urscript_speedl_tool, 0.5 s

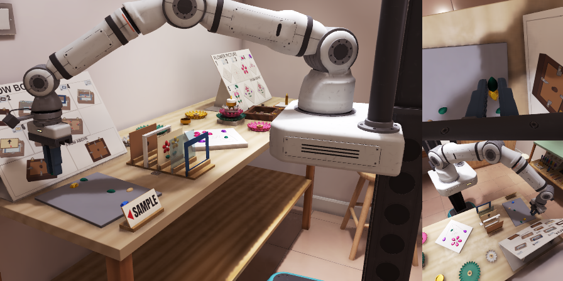R -396 367 910, 0 100 0, -83 0 56, 14. Base. Camera 1200, 0 31 95, 100 0 0

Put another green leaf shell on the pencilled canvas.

speedl(in_tool([-0.179, -0.038, -0.110, 0.00, 0.00, 0.17]), a=5)
rq_move(224)
set_base([0.000, 0.000, 0.000])
